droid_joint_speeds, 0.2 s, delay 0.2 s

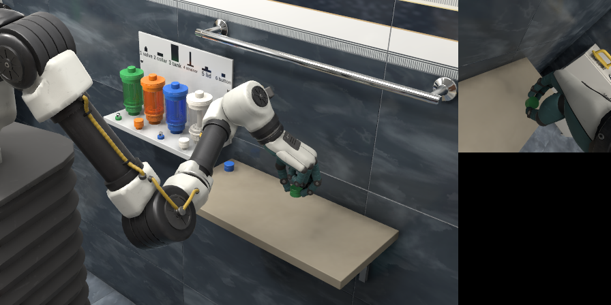R joints 7 33 106 -3 -99 80, 415 -482 105, 9 1 -100, 20 -98 0, 18, tips 15 29 124, 24 62 125, 6 64 125, -10 43 56, -22 42 51. Torso joints 357. Base. Camera -641 -845 760, 79 39 -46, 45 -89 2

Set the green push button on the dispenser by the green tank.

[-0.01, -0.01, 0.03, -0.01, -0.02, 0.00, 0.96, 0.000, 0.000, 0.000, 0.000, 0.000, 0.000, 0.000, 0.000, 0.000, 0.000, 0.000, 0.000, 0.000, 0.000, 0.000, 0.000, 0.000, 0.000, 0.00]
